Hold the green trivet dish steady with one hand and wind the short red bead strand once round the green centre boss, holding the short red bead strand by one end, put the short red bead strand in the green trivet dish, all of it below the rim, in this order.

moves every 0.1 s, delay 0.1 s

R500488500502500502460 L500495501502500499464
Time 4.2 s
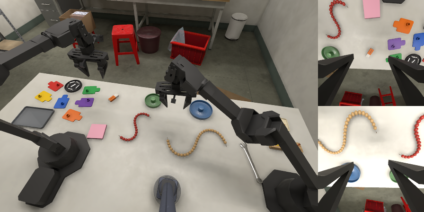C552 R512624346501600499402501518066 L429610377499600499402499519066

R499487503502498504500 L502496497501498499500
R499484507504495507500 L504497492501495498500
R496485515506490511500 L508500483501490496500
R495484525510485516500 L513504472500485495500
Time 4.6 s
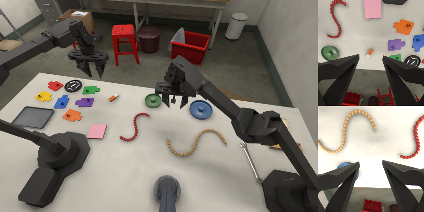C552 R511626347499600500401499513035 L430611376500600498401500514036

R493483535514480521500 L518509463500480494500
R491489544518475523500 L521517454498476494500
R491493549521473523500 L524525449497474494500
R491497552523473523500 L526531446496473494500
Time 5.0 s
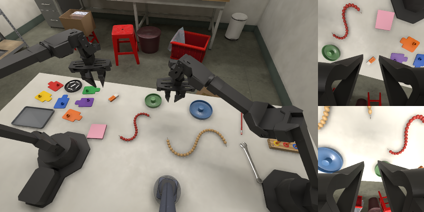C552 R508628359478597511403480484026 L436616363505600496401504487030

R491504552524474521500 L527535446496473494500
R491513551524474520500 L526538447495472494500
R491517549526475519500 L524541450495472494500
R489517546528476518500 L520544454493472496500
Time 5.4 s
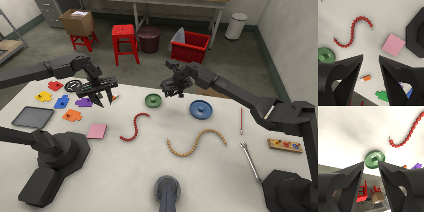C552 R506636375454586522420471448026 L444629346511599492411507455030

R488520542529478517500 L518544459493472496500
R487522538530480516500 L516543463492472497500
R487520532530483515500 L514540471492474497500
R488516527528487513500 L511535478492476497500
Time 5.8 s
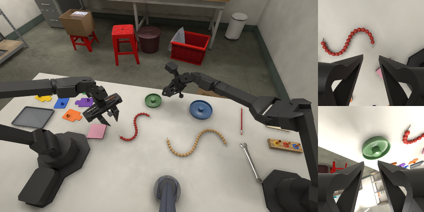C552 R502643386435570531441480422026 L449642335517598489428504431030

R490512520523491511500 L507527487494480498500
R493507514516495509500 L504519493495484498500
R495502509510498506500 L503511497497490499500
L502505499498494499500
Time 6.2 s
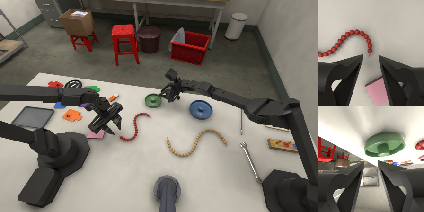C552 R499649392424554538454497411026 L451650330521597486444500417030

hold
hold
L501501501
R496492506502501501500 L502503500500500499500
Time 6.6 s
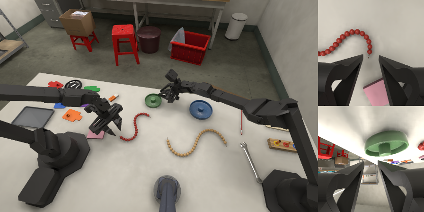C552 R498650392424551539453498412026 L451651330522597486447499415030

R492491510 L503507499500501498500
R488492515504502501500 L505513499500501497500
R485493517505502501500 L506518499500500497500
R484500515506501501500 L506522499500500497500
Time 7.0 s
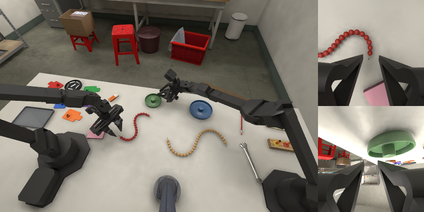C552 R497651396425552541451499413026 L452655330523596486446500416030

R485505513505501501500 L505523499500499497500
R488505510 L504521499
R490502507 L503518498
R492496505
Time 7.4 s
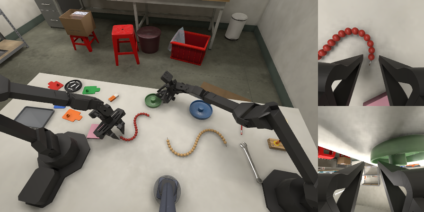C552 R494657398426552542451501413026 L453661330525596486447502415030

L501506499
hold
hold
R498486505502500502474 L500500501500500500470
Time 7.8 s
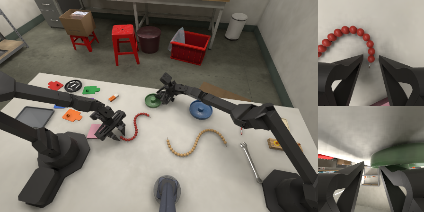C552 R493659398426552543451501413026 L453663330526596486447502415030

R499487506
hold
R500487506 L500499501500500499500
hold
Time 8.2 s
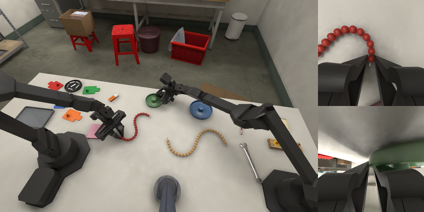C552 R493659398426552542451501413005 L453663330525596486447501415012

L501498501
L503491500501500499500
L506483500502500498500
L509472501
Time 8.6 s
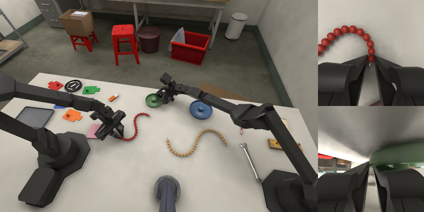C552 R493659398425552542452502413005 L453662329525596485447501415012

L512462504503501497500
L513453507503500497500
L514446511504499498500
L517438518505499498500
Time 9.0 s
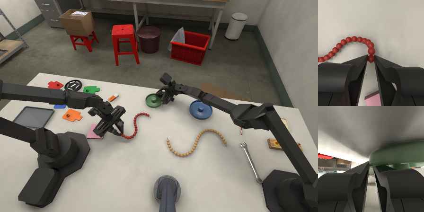C552 R493659398425552542452502413005 L455651331526596487448503415012

L520433525506499498500
L524430531506498499500
L527430536505497500500
L530429540505497500500
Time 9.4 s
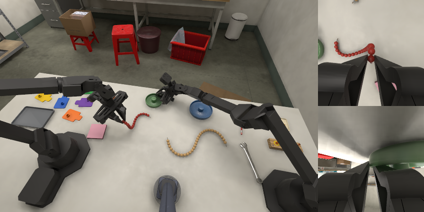C552 R493659398425552542452502413005 L462632338526596492450507414012

L531430543505498500500
L531430546506497500500
L530431549506497499500
L529435549506497499500
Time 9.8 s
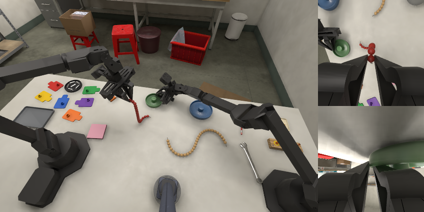C552 R493659398425552542452502413005 L471611352524597498452510413012

L527440548506498499500
L526449546507498499500
L524458544507498499500
L522469541507498499500
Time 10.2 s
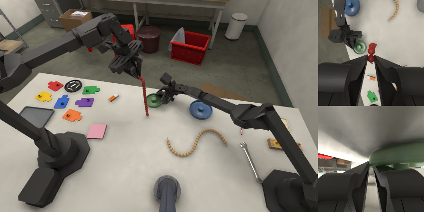C552 R493659398425552542452502413005 L479597365524597503454514413012

L520478538506498499500
L517485533506498499500
L516489530506498499500
L514491525505498499500
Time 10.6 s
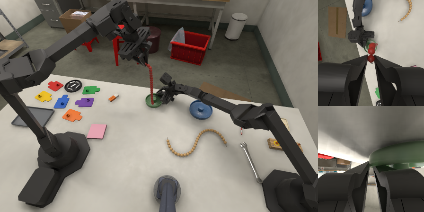C552 R493659398425552542452502413005 L485592376523597509456519412012

L512492521505498498500
L509492516
L506492512
L504492508
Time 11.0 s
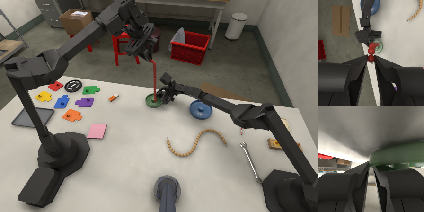C552 R493659398425552542452502413005 L489592383523596513457522413012

L502492505502499499500
hold
hold
hold
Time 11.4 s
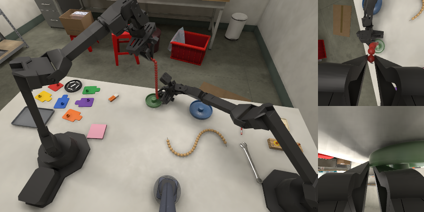C552 R493659398425552542452502413005 L489592384523596513457522412012

L500492500
hold
hold
hold
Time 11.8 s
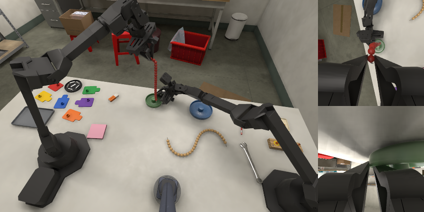C552 R493659398425552542452502413005 L489592384523596513457522412012

hold
hold
L499490496503500497500
L498489494503499495500
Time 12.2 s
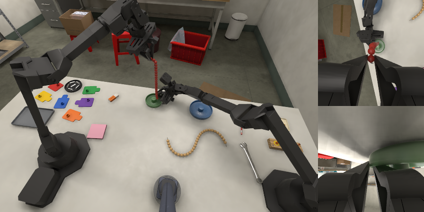C552 R493659398425551542452502413005 L490592384523596513457522412012

L496492493504500495500
L492492493
L489496492503501494500
L486500492502501493500
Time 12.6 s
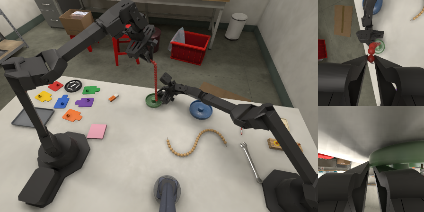C552 R493659398425551542452502413005 L488595383525596515458524413012

L484502496503501492500
L482503501504500491500
L483503508504500491500
L485504512504500490500
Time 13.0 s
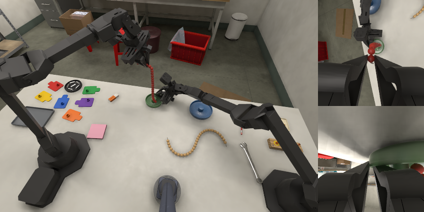C552 R493659398425551542452502413005 L484600383531594516459528413012

L490508516503500491500
L496513517503500491500
L502514516503501491500
L507513513503501490500
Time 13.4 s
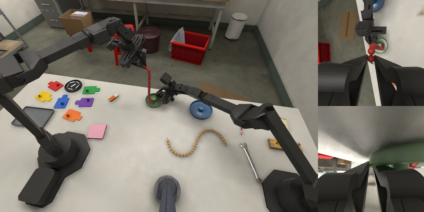C552 R493659398425551542452502413005 L482606388538591517460532414012

L509513510503501489500
L510514506503501489500
L510513503504502489500
L510510500504502489500
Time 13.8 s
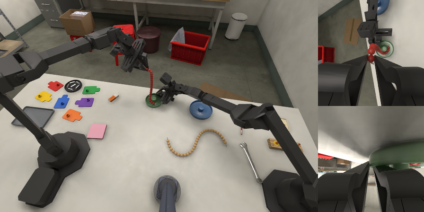C552 R493659398425551542452502413005 L484611390546587518462538415012

L509506499505502488500
L507503498505501488500
R500487505 L505503497505502488500
L504503496505502489500
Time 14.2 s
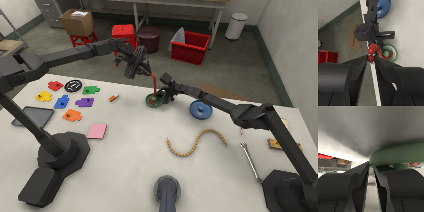C552 R493659398425551542452502413005 L487619390555581519464544418012

L504506496506504490500
L505508495506505492500
L506510494507508494500
L508512492508510496500
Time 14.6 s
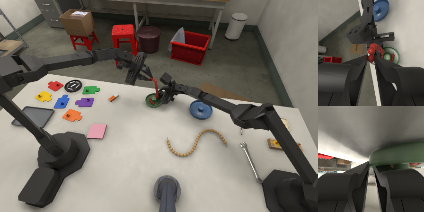C552 R493659398425551542452502413005 L489624388562576519461551423012

L508514491510513498500
L508515489511514499500
L506514488511515500500
L504512488512515501500
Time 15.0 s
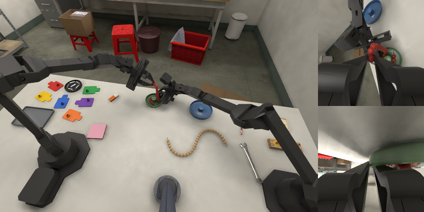C552 R493659398425551542452502413005 L491630385566573518450560437012

L501511488512516501500
L498510488513516501500
L495508490513516500500
L491507493513516500500
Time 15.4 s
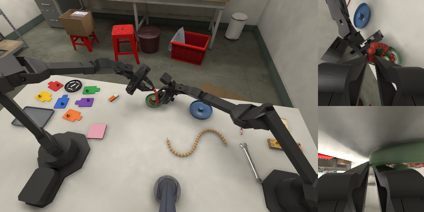C552 R493659398425551542452502413005 L490634381567573515439565455012

L489508496513516501500
L486510499512516503500
L486509501512516504500
L487509503512517505500
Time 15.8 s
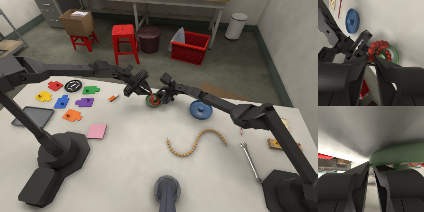C552 R493659398425551542452502413005 L486639380567574512429568481012

L491505505511514504500
L495502507509511503500
hold
L501496504
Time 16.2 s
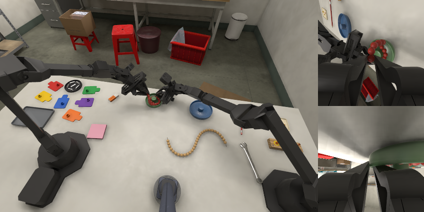C552 R493659398425551542452502413005 L484642381565575511424565497012

hold
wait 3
L503494508505502500500
L503495511508504501500
L503498513511507503500
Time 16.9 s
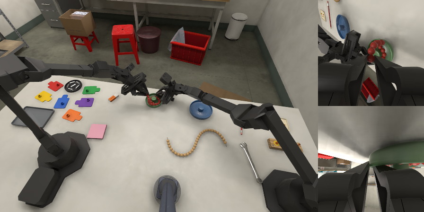C552 R493659398425551542452502413005 L483642381564576510424565498012

L503500514513509505500
L503503514514511507500
L503504515515513508500
L503505514515515508500
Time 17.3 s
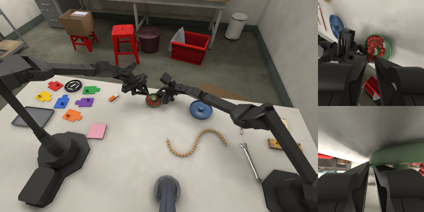C552 R493659398425551542452502413005 L483645384559579513420558514012

L503504514515515508500
L504505513514515508500
L506504512514515508500
L507505511514516508500
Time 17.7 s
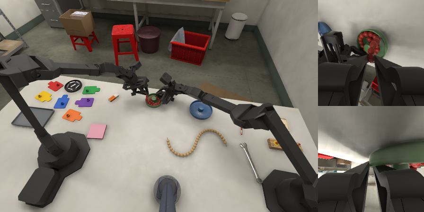C552 R493659398425551542452502413005 L483649387553583515418546535012

L507505510514516509500
L507506509513517509500
L506506509512517509500
L507505509511517509500
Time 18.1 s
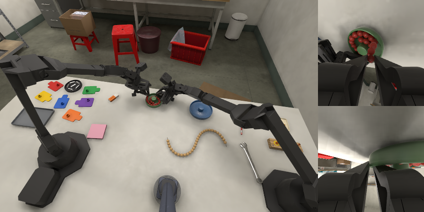C552 R493659398425551542452502413005 L483653389547587517422531554012

L507504508510515508500
L508502507508512506500
L507500506507509504500
L506497505505506502500
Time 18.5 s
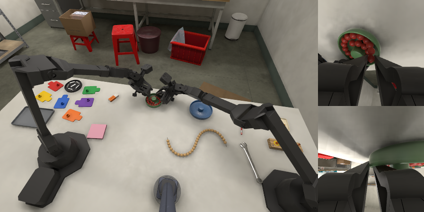C552 R493659398425551542452502413005 L484656391541589518428520567012

L504495505
L504494504502502500500
hold
hold
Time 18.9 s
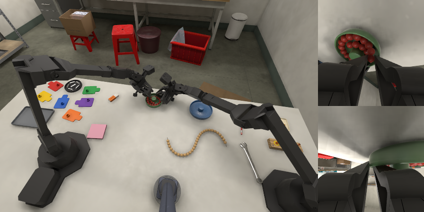C552 R493659398425551542452502413005 L485657391540590518431516571012

hold
hold
L504492504502500498510
L505488504502500498507
L504480504501499499500
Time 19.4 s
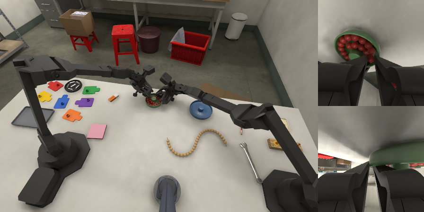C552 R493659398425551542452502413005 L485657391539590518431516571020

L502470504501499501500
L499459502500499504500
L496448499499500507500
L491442493498501509500
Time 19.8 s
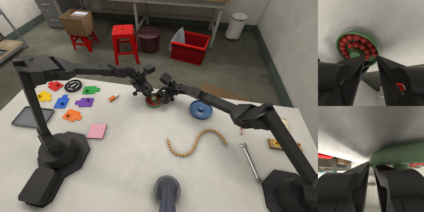C552 R493659398425551542452502413005 L483653391534593516429514569020

L485442487498501510500
L483449485499501509500
L485458486500500506500
L491469492501500503500
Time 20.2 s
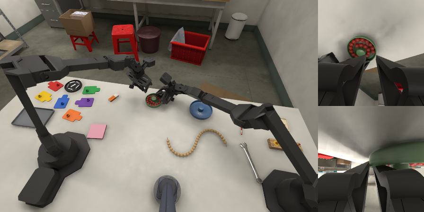C552 R493659398425551542452502413005 L478641386522597510428509569019

hold
L501481501
hold
R500487505501501502510
